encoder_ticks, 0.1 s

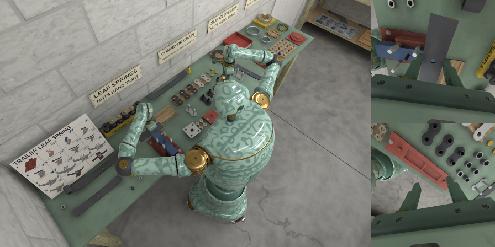R joints 119 75 -82 127 160 -136 55, 378 -327 242, 0 0 -100, 78 -62 0, 56. L joints 102 54 -81 117 -128 120 -73, 457 237 157, 1 0 -100, 100 -8 1, 45. Torso joints 245. Base. Camera -142 536 1268, 38 -37 -85, -70 -71 0
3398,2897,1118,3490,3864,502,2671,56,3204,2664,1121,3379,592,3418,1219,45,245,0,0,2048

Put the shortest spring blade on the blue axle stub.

3398,2897,1118,3490,3863,502,2671,56,3183,2660,1149,3490,599,3437,1357,34,245,0,0,2048
